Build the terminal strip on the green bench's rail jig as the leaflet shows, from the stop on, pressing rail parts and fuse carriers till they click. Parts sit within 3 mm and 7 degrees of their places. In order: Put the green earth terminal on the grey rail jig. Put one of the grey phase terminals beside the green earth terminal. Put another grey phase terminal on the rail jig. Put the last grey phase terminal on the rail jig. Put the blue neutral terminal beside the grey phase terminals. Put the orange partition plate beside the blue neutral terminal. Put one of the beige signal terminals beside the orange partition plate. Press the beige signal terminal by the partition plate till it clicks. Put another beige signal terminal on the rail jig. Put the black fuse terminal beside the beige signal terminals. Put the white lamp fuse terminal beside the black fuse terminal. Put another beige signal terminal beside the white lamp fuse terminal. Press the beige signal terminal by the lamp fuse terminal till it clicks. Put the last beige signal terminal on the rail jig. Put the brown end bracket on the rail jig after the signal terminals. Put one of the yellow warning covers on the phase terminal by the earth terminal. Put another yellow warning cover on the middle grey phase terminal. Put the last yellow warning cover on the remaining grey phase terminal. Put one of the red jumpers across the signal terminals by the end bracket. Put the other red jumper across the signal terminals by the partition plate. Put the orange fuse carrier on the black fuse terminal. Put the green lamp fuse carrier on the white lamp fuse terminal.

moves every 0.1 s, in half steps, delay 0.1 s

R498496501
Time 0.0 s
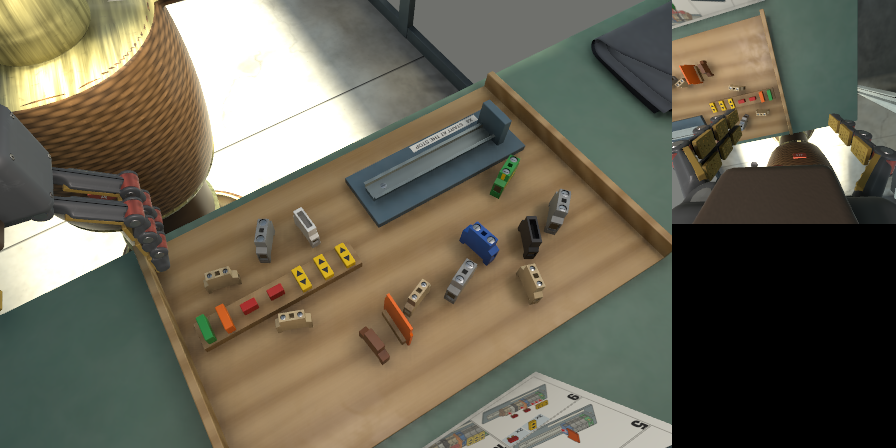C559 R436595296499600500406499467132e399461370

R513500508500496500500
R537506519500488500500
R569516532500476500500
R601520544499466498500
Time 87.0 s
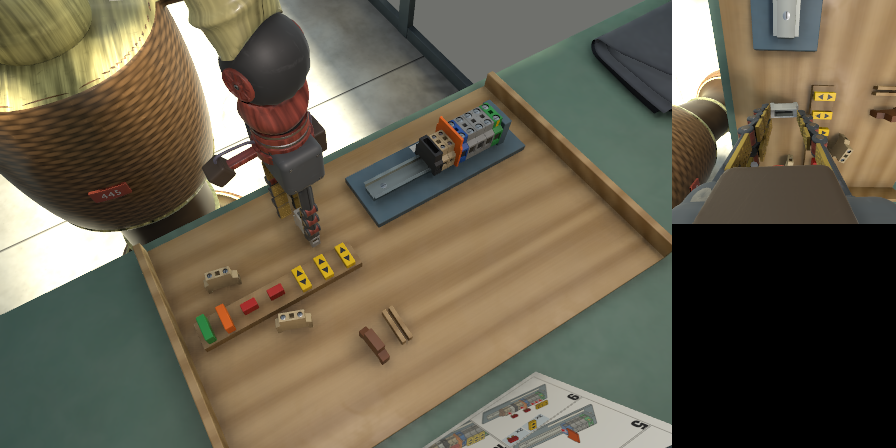C559 R478645340500600500556500417041e435483368

R498478501
R501456502
R510430509
R524420519
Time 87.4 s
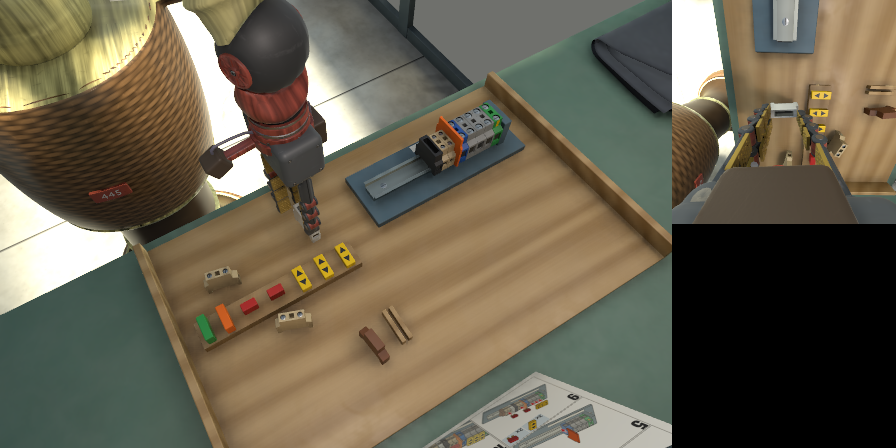C559 R478639340500600500556500417041e433480369

R550434533500502500500
R576460547499504498500
R594482555497506499500
R600494560497506497500
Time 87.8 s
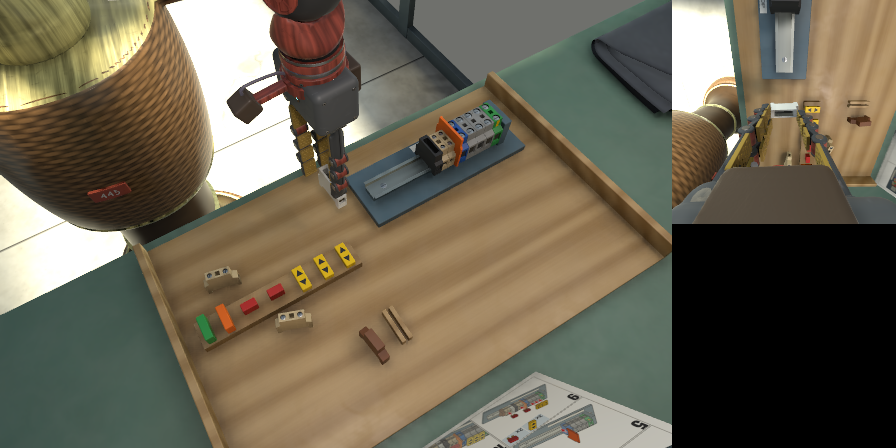C559 R491627347500600498554499416041e431475376

R598504560499504496500
R594508560499504496500
R583518553
R566526542
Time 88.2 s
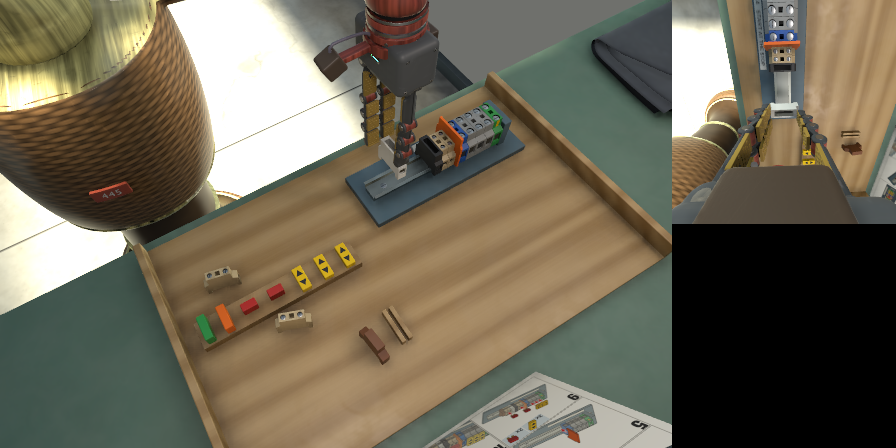C559 R512629360501600496551496414041e443480382

R544530527501500496500
R524526515
R506514506
R499502503
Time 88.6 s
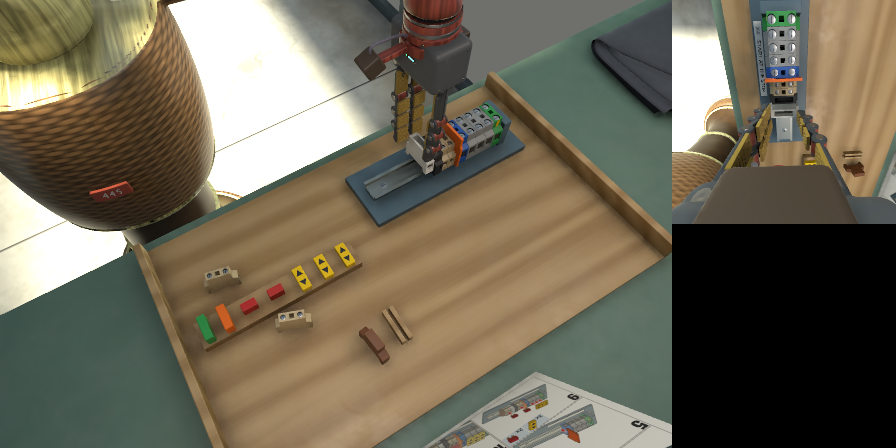C559 R521635365502600496551496414041e451486384

hold
hold
hold
hold
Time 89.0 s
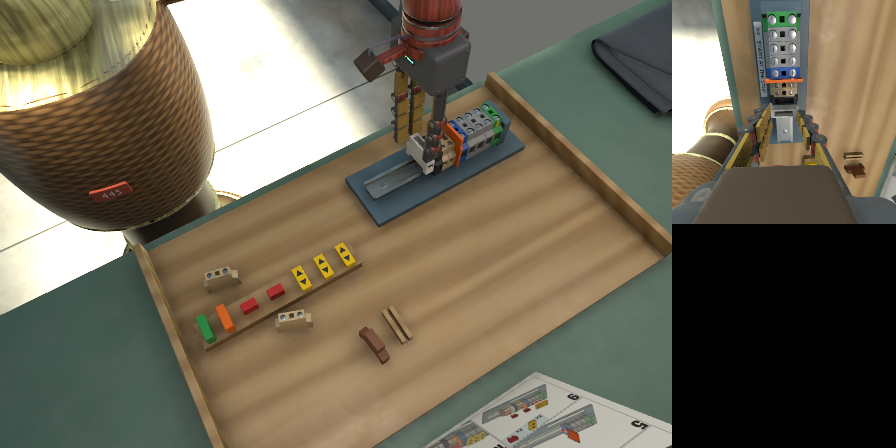C559 R521635365502600496551495414041e452486384

R498498501
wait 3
R498498501
R498500501
R499502503
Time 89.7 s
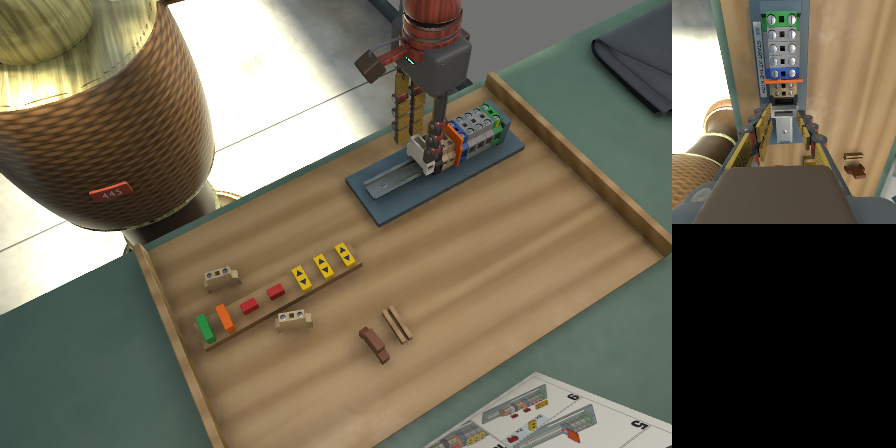C559 R521636365502600496551496414041e452486384

R501502504
R501502502
R499504503
R498506501500500500500
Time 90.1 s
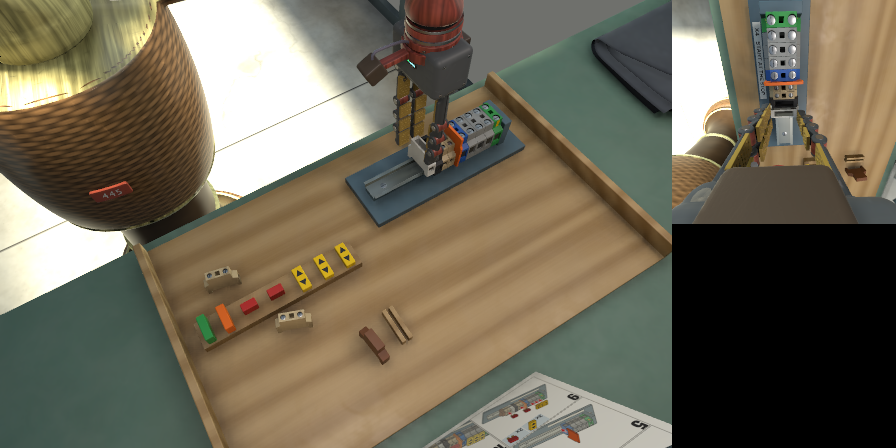C559 R522637365502600496551496414041e453487384

R498506501
R496506501
R496508501
R494512502
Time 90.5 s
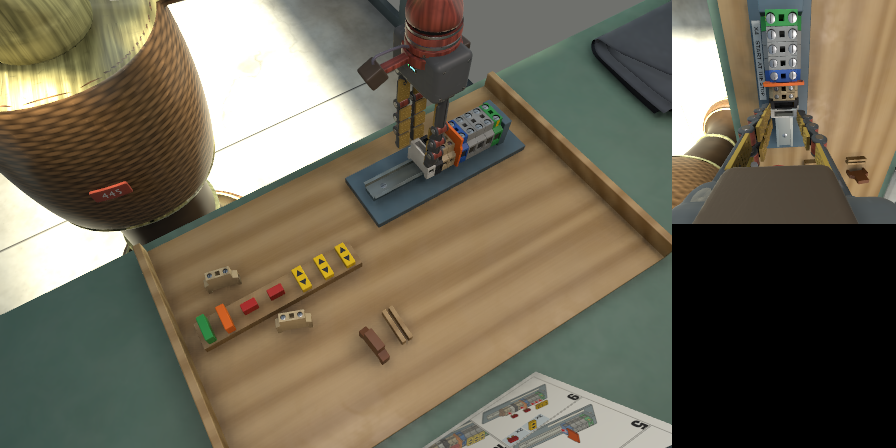C559 R522639365502600496551496414041e454488384

R494516502
R492520503
R492524503
R491526503
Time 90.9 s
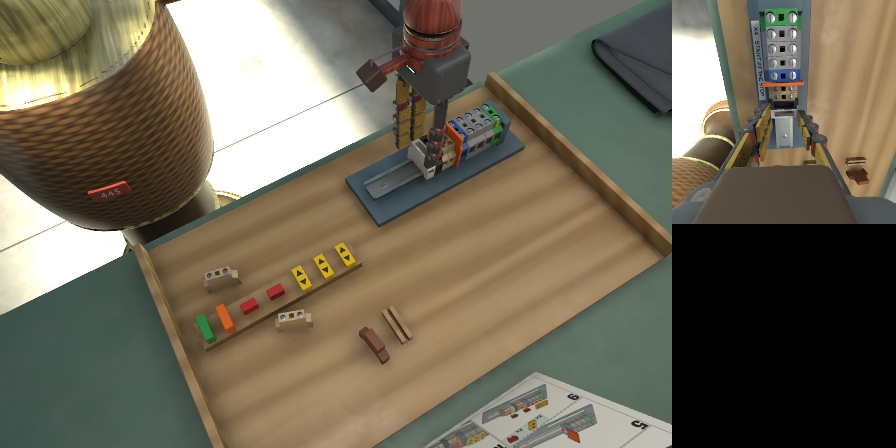C559 R522639365503600496551495414041e454489384

R489530504
R498498501500500500500
hold
R497494503
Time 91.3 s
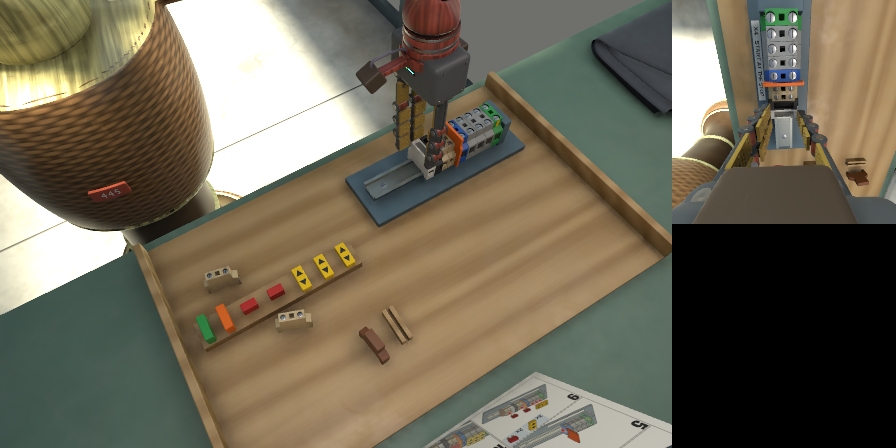C559 R522639365503600496552495415041e454489384

R497494503500502500500
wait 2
R497494503500502500511
R497494503499502503500
hold
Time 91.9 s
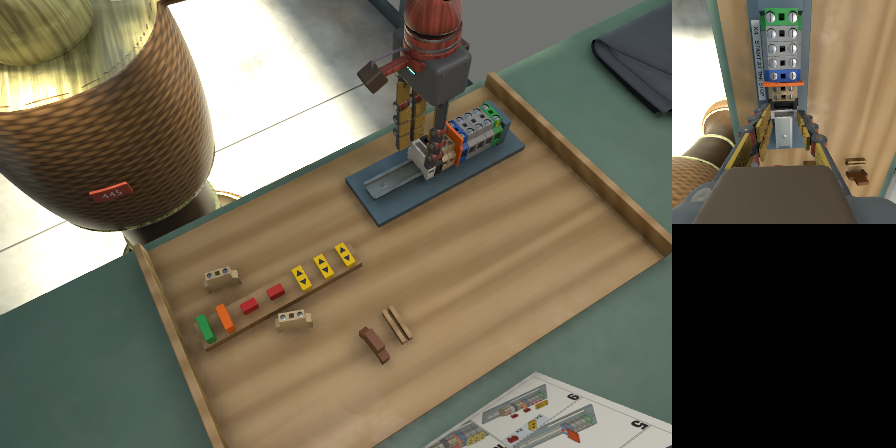C559 R522639365503600496552495415041e454489384

hold
hold
R496496499
R496494499
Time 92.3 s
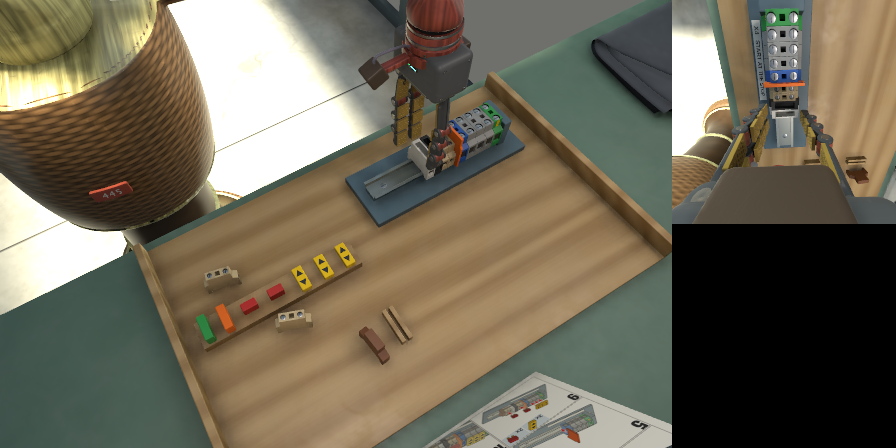C559 R522639365502600496551496414052e454489384

R496476499
R492456495500502500492
R475446471499514498500
R454450444502530499500
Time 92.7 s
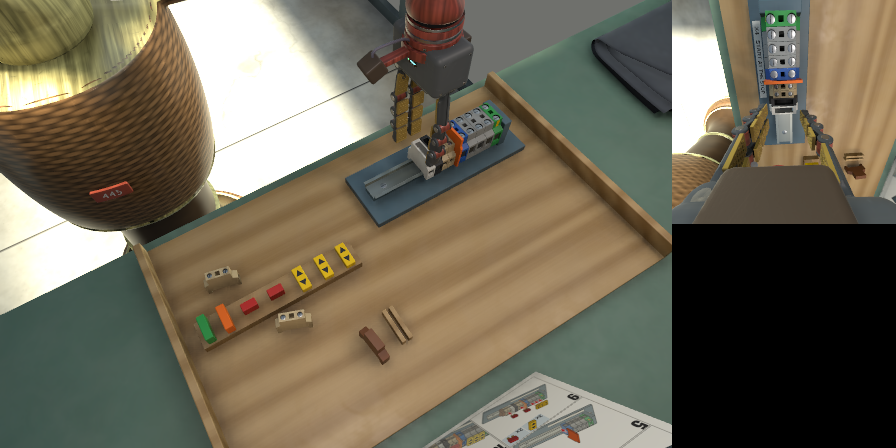C559 R521635365502600496551496414052e452486384

R438468422503552501500
R432486412501568502500
R433498414501578502500
R437498421501580502500
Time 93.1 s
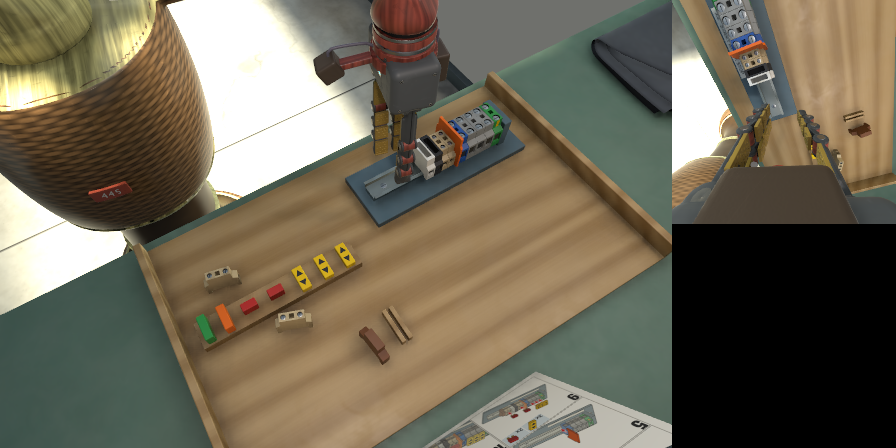C559 R509628350501600497518497402044e443481378

R439498426501582502500
R440498428500580500500
R440498428500580500500
R440502428500580500500
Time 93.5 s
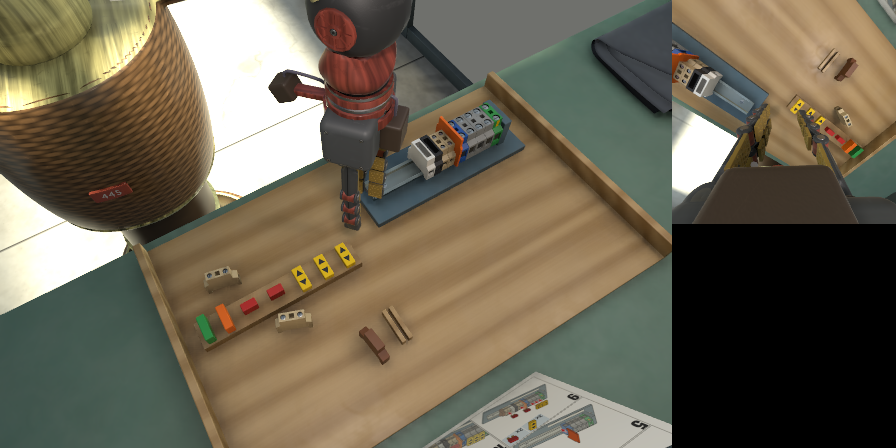C559 R497629333499600498460498408044e437480370

R441506426500580500500
R440512422500578500500
R441522424499574498500
R443532431499566498500
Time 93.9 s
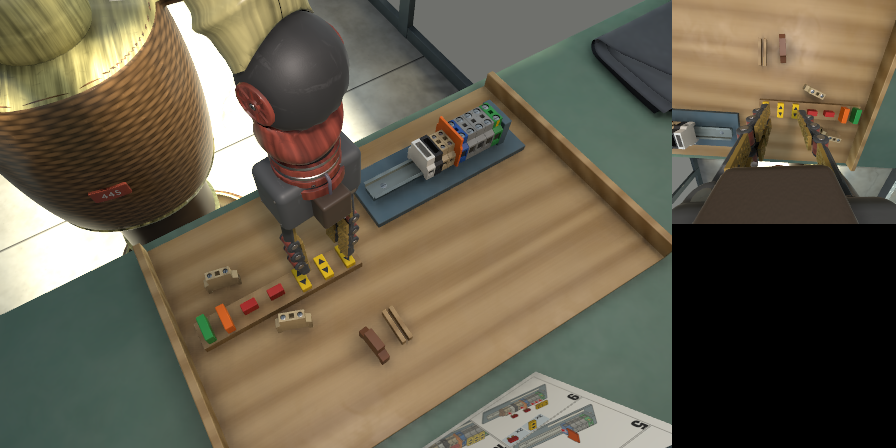C559 R485630317499600500416499446044e432481361

R460538453500548500500
R479536476498530501500
R491524493498514501500
hold
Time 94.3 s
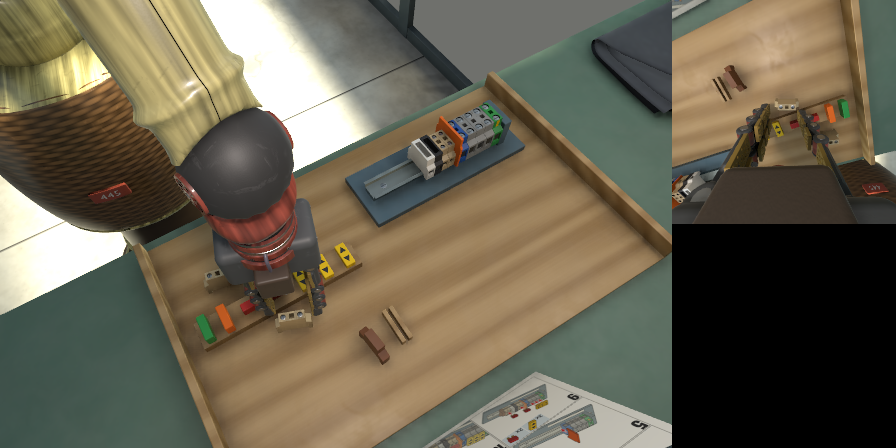C559 R476639306500600501402500481044e431486352

hold
hold
R493510505
R492522507
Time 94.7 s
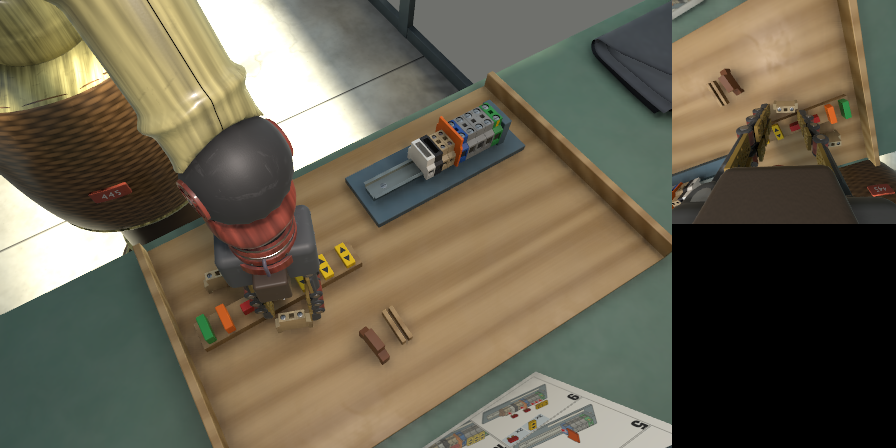C559 R476640305500600500402500483044e431486352

R492526507
R497518503500500500479
R499510503
hold
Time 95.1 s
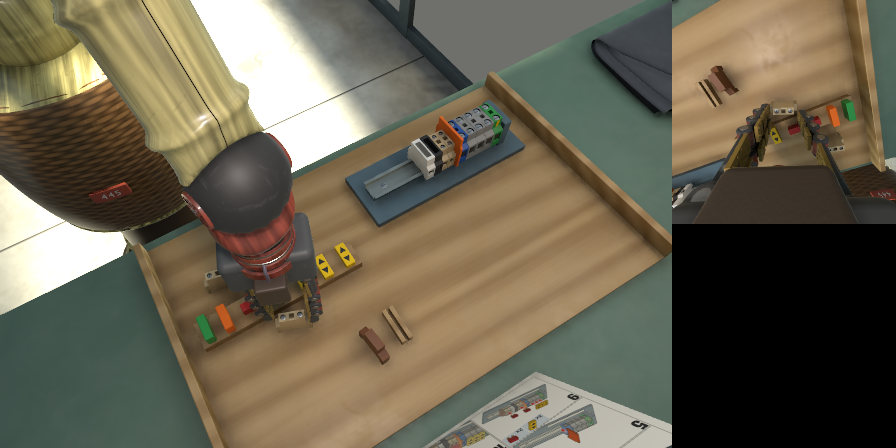C559 R475645306500600501402500482044e433489350

R496498501
R496498501
hold
hold
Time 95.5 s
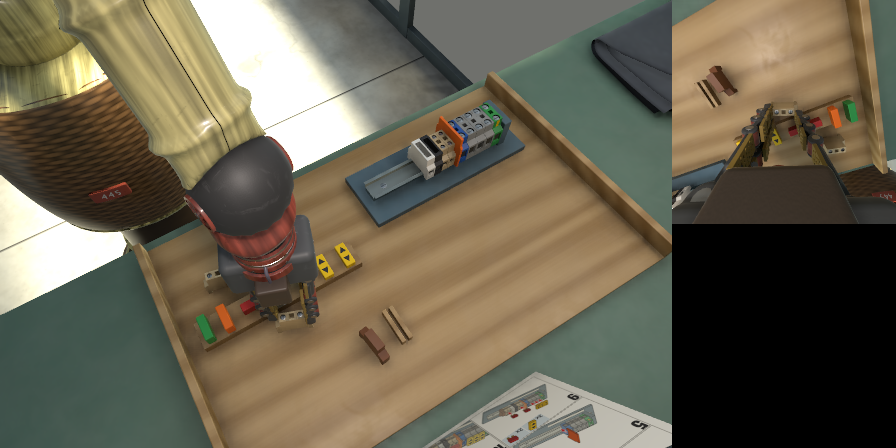C559 R475646306500600500402500482034e433489350

hold
hold
R499470504
R504442511499498498500
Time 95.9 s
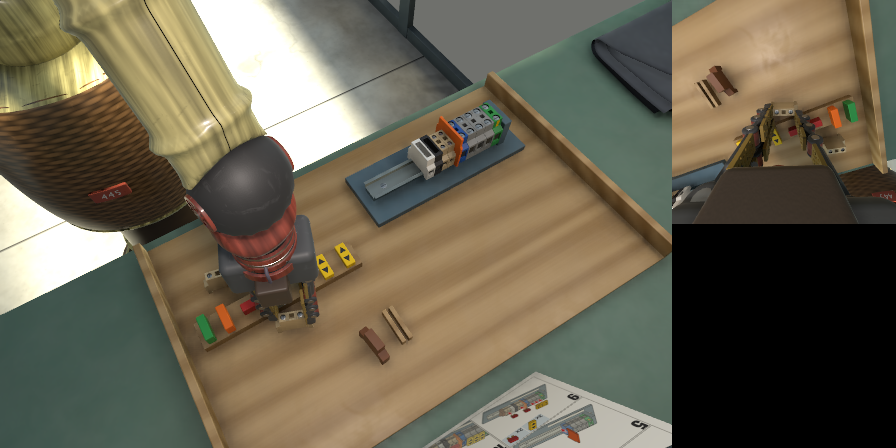C559 R475646306500600500402500482033e433489350

R518416527499488498500
R531412550500474500500
R541432562500452500500
R545462567501430502500
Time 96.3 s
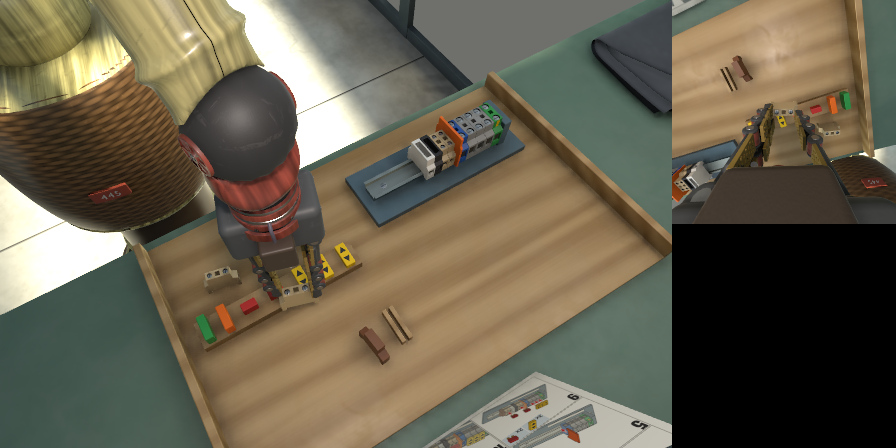C559 R479631312501600500404500473033e429480359

R545484565501420502500
R544492558502418499500
R537496557502418499500
R535496555501418497500
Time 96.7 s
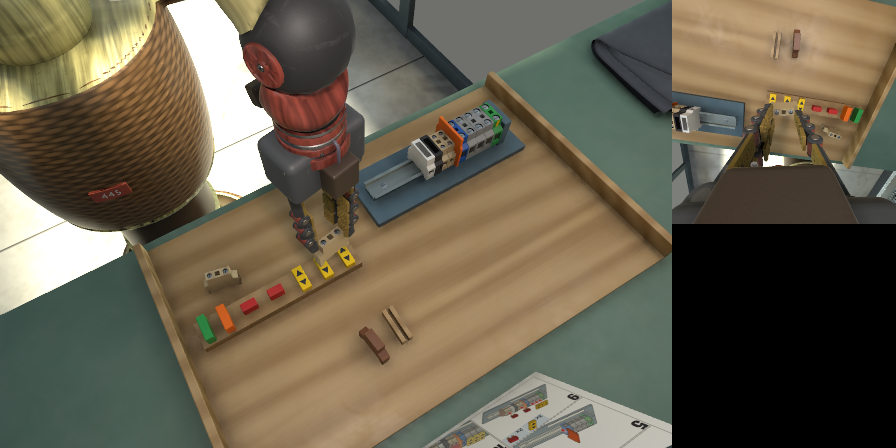C559 R489626325499600500432499427033e432478367

R536496557501418497500
R537498557500418500500
R540500558500420500500
R543502561502420499500
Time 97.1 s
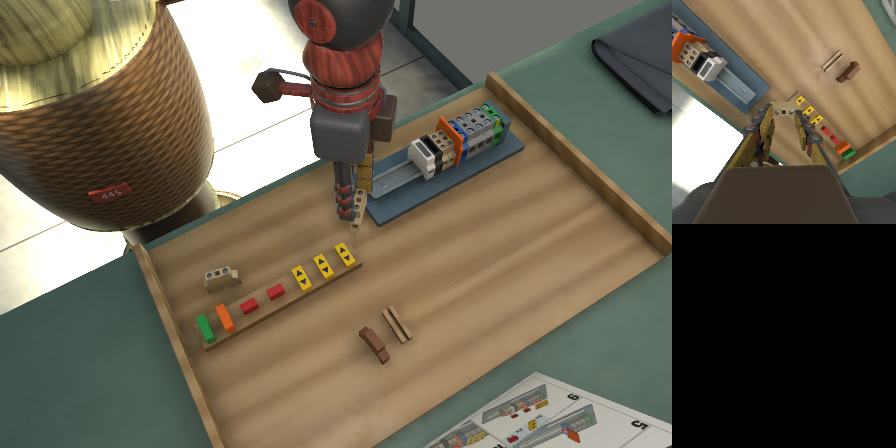C559 R497626337499600500485500401033e436478372

R545506567501418497500
R550512573501424497500
R552522573499450498500
R550532567500478500500
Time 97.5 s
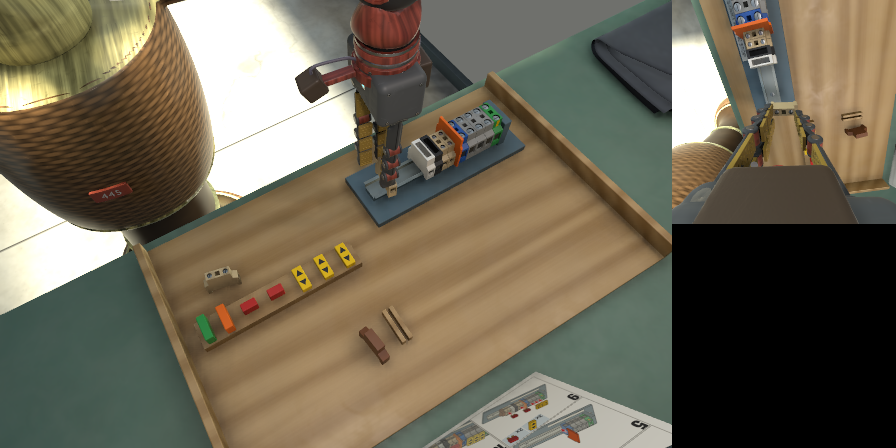C559 R507628351500600500543500410033e442480378

R535536545
R519532523
R505516507
hold
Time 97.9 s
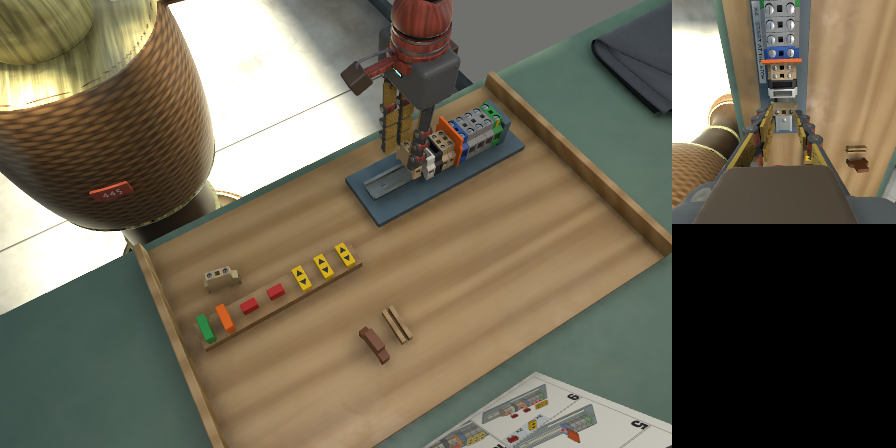C559 R516636361499600500551500414033e450486381

hold
hold
R499498503
R501500504
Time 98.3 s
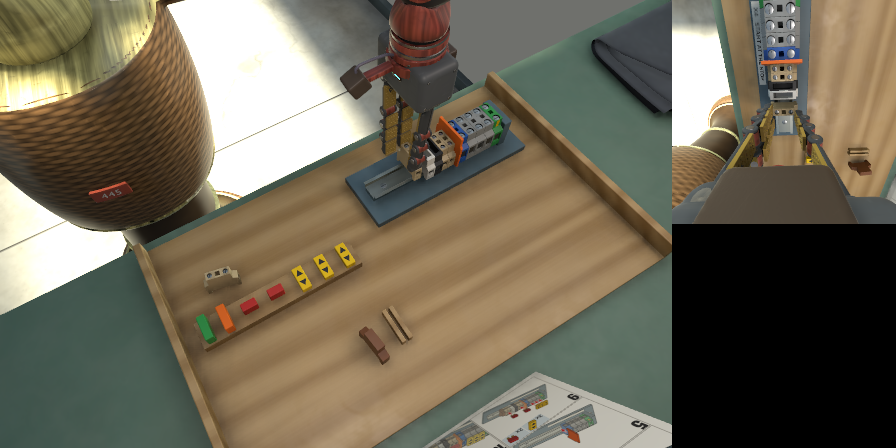C559 R516637361500600500551500414033e450486381

R499502504
R499504503
R496506501
R498506501
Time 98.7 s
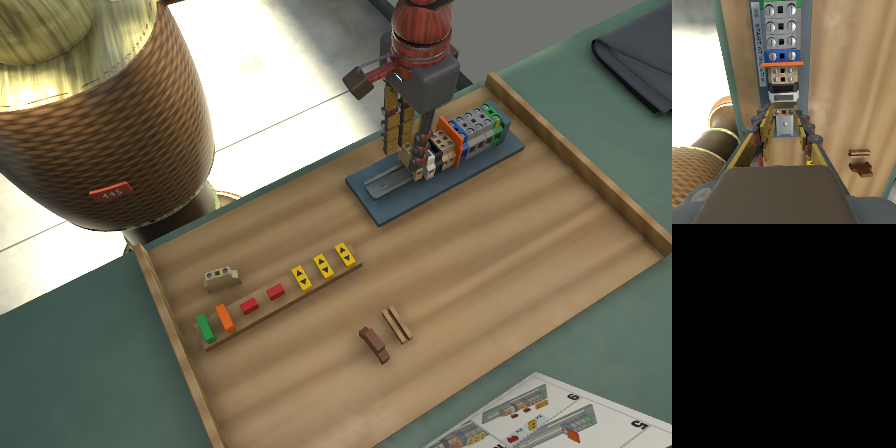C559 R516638362500600500551500414033e451487381

R498508501
R496506501
R496506501
R494506502
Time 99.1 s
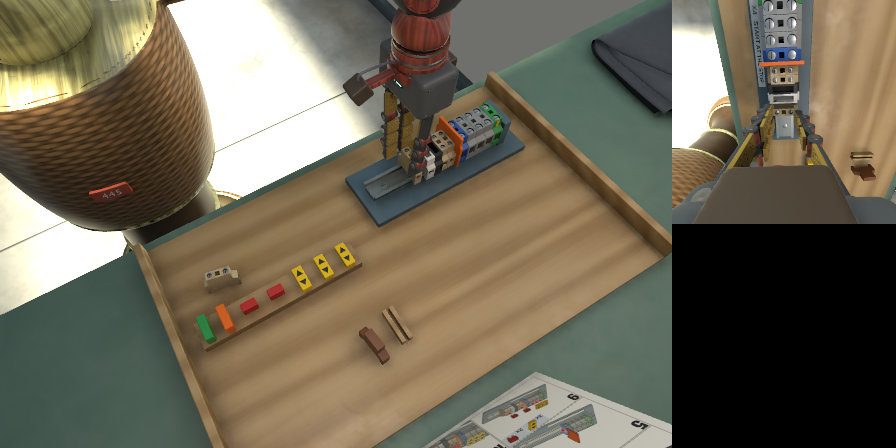C559 R516640362500600500551500414033e452488381

R498496501
hold
hold
hold
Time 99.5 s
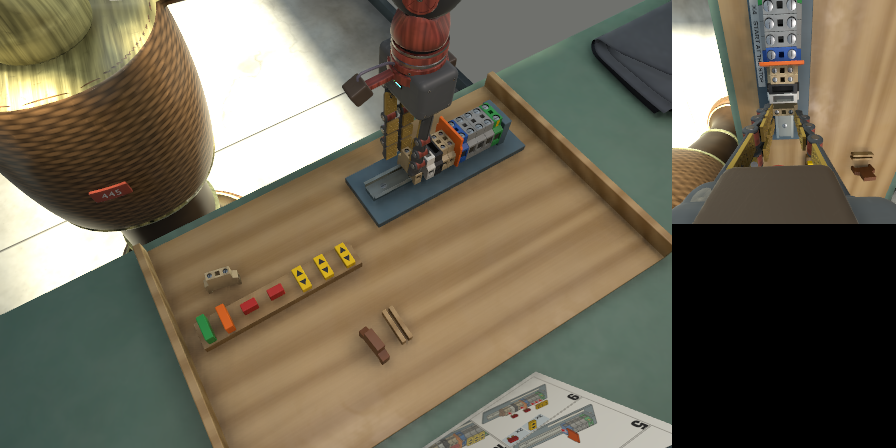C559 R516640362500600500551500414033e452488381

hold
hold
R496496501500500500510
hold
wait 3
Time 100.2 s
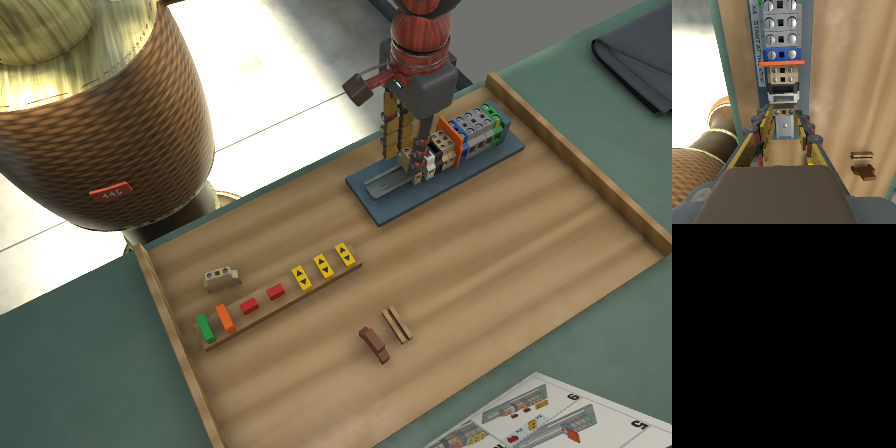C559 R516640362499600500551500414033e452488381

hold
hold
hold
R496496499
R490496495
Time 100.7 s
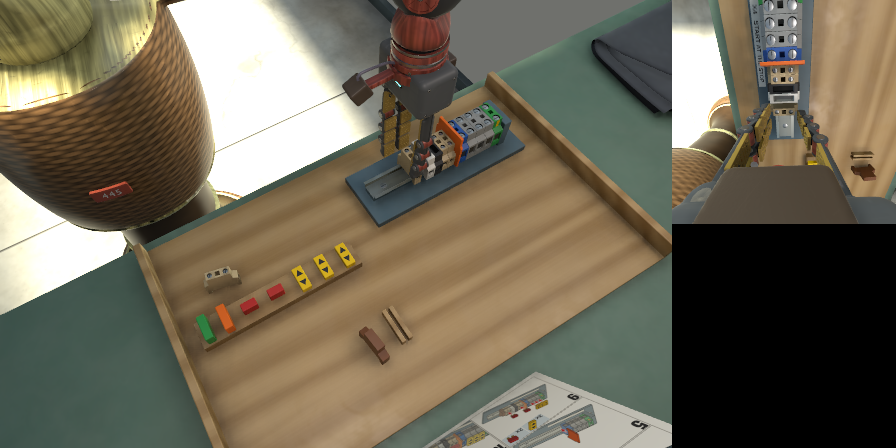C559 R516640362499600500551500414043e452488381

R480496492
R474496488
R474498486
R487510488
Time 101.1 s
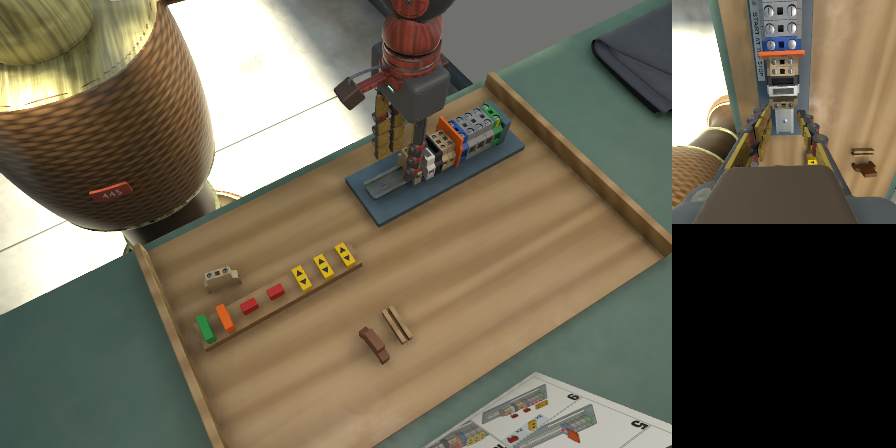C559 R513640360500600500551500414043e451487380

R500520489
R504516494
hold
R496496501499500498500
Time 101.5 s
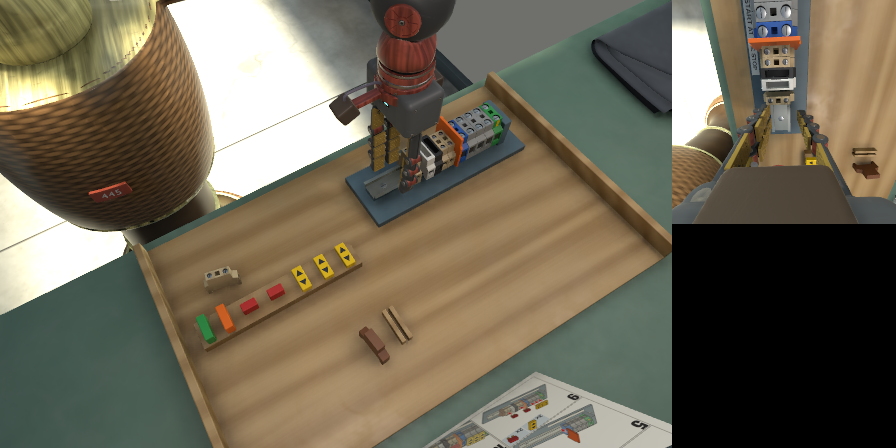C559 R512643357499600500551500414043e452490378

R494496502499500498460
R496496501500500500460
R498496501500500500460
hold
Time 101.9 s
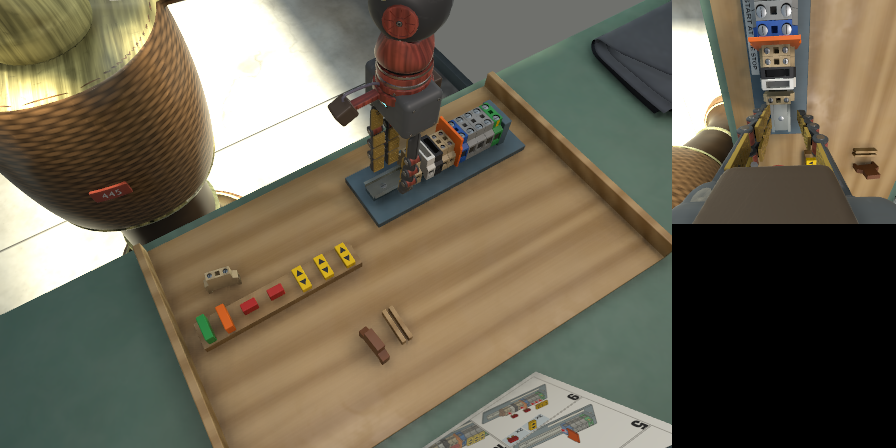C559 R512643357500600500551500414043e452489378

hold
R496496501500500500460
hold
hold
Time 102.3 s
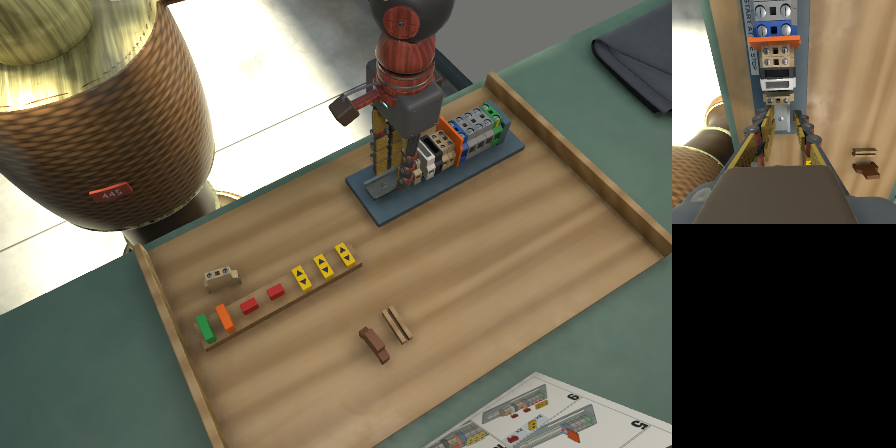C559 R512643357500600500551500414026e452489378

hold
hold
hold
hold
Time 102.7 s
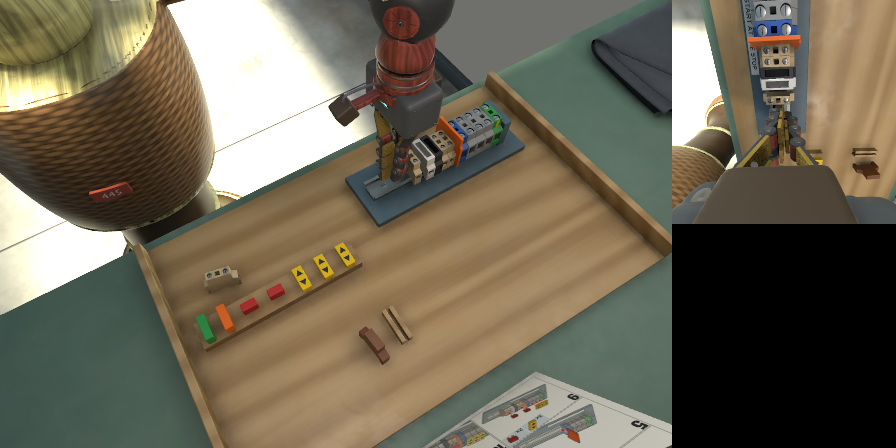C559 R512643357500600500551500414000e452489378

R499496503
R504496505
R509496507
R512496509
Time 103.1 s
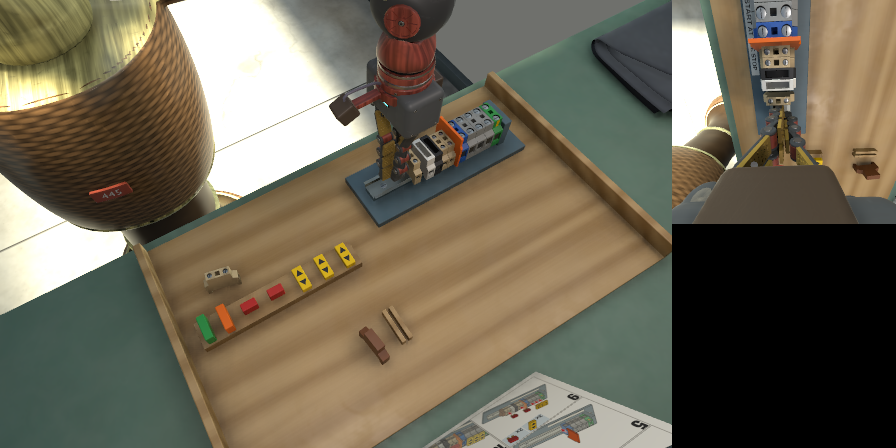C559 R513643358500600500551500414000e452489378

R509496507
hold
R499494503
R494484500
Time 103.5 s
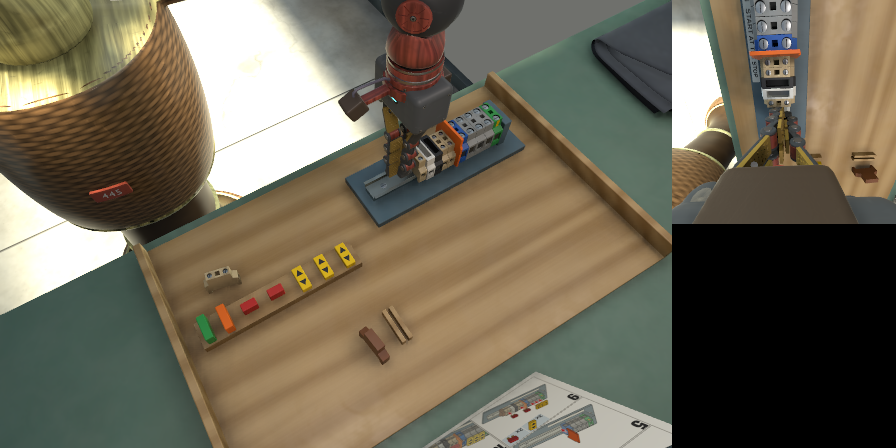C559 R515643359500600500551500414000e453490379

R493472498
R494462500
R498464505
R508482510
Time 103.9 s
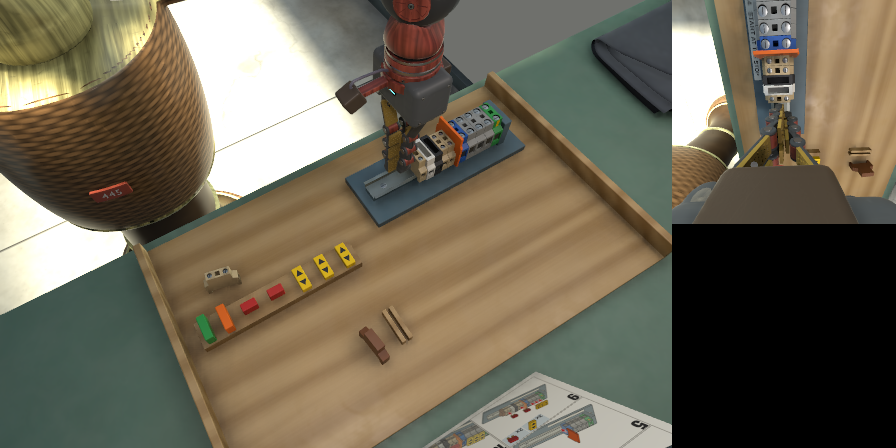C559 R514639359500600500551500414000e450487380

R517498513
hold
R503498503
hold
